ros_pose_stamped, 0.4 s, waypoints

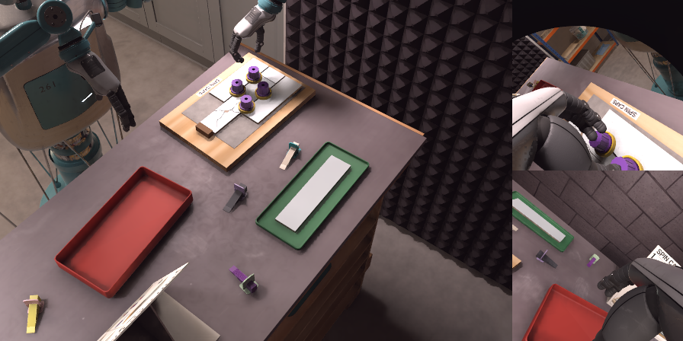R 509 -27 249, 0 0 -100, 100 0 0, 96, tips 15 -12 123, 21 106 124, 4 106 125. L 462 408 117, -1 0 -100, 16 99 0, 41, tips 15 -19 124, 24 -75 125, 6 -76 125. Base. Camera 1371 -375 1130, -47 40 -79, 69 73 -3
right_pose: {position: {x: 0.5085, y: -0.0271, z: 0.2491}, orientation: {x: 0.707, y: 0.707, z: 0.000, w: 0.000}}
right_gripper: {position: 0.0960}
right_thumb: {thumb_x: 0.0150, thumb_y: -0.0120, thumb_z: 0.1231}
right_index: {index_x: 0.0212, index_y: 0.1056, index_z: 0.1243}
right_middle: {middle_x: 0.0040, middle_y: 0.1063, middle_z: 0.1253}
left_pose: {position: {x: 0.4621, y: 0.4080, z: 0.1174}, orientation: {x: -0.079, y: -0.997, z: 0.001, w: 0.004}}
left_gripper: {position: 0.0415}
left_thumb: {thumb_x: 0.0153, thumb_y: -0.0194, thumb_z: 0.1239}
left_index: {index_x: 0.0236, index_y: -0.0753, index_z: 0.1249}
left_middle: {middle_x: 0.0059, middle_y: -0.0764, middle_z: 0.1247}
base: {forward: 0.0000, left: 0.0000, turn_left: 0.000}

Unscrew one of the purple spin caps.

right_pose: {position: {x: 0.5085, y: -0.0272, z: 0.2496}, orientation: {x: 0.707, y: 0.707, z: 0.000, w: 0.000}}
left_pose: {position: {x: 0.4671, y: 0.4086, z: 0.1073}, orientation: {x: -0.287, y: -0.958, z: 0.001, w: 0.002}}
left_gripper: {position: 0.0490}
left_thumb: {thumb_x: 0.0154, thumb_y: -0.0150, thumb_z: 0.1240}
left_index: {index_x: 0.0234, index_y: -0.0788, index_z: 0.1251}
left_middle: {middle_x: 0.0060, middle_y: -0.0790, middle_z: 0.1249}
base: {forward: 0.0001, left: 0.0000, turn_left: 0.000}
